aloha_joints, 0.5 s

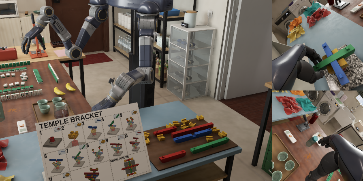R joints 12 45 4 104 7 -113 -11, 521 -281 319, 0 0 -100, 100 0 0, 96, tips 15 -12 123, 21 106 124, 4 106 125, -13 107 122, -28 104 102. L joints 36 38 -13 64 38 -77 -46, 582 360 114, -1 -6 -100, -92 38 -2, 22, tips 15 -27 125, 24 -64 126, 6 -65 125, -10 -43 56, -22 -42 51. Torso joints 687. Base. Camera 1340 1281 837, -67 -61 -42, -68 73 1
[0.631, 0.671, -0.235, 1.116, 0.662, -1.341, -0.796, 0.23, 0.015, -0.027, 0.125, 0.024, -0.064, 0.126, 0.006, -0.065, 0.125, -0.010, -0.043, 0.056, -0.022, -0.042, 0.051, 0.201, 0.782, 0.074, 1.817, 0.119, -1.968, -0.188, 1.00, 0.015, -0.012, 0.123, 0.021, 0.106, 0.124, 0.004, 0.106, 0.125, -0.013, 0.107, 0.122, -0.028, 0.104, 0.102, 0.687, 0.000, 0.000, 0.000]

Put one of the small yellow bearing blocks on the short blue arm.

[0.631, 0.671, -0.235, 1.116, 0.662, -1.341, -0.796, 0.29, 0.015, -0.026, 0.125, 0.024, -0.069, 0.125, 0.006, -0.068, 0.125, -0.010, -0.041, 0.064, -0.022, -0.039, 0.058, 0.201, 0.782, 0.074, 1.817, 0.119, -1.968, -0.188, 1.00, 0.015, -0.012, 0.123, 0.021, 0.106, 0.124, 0.004, 0.106, 0.125, -0.013, 0.107, 0.122, -0.028, 0.104, 0.102, 0.687, 0.000, 0.000, 0.000]
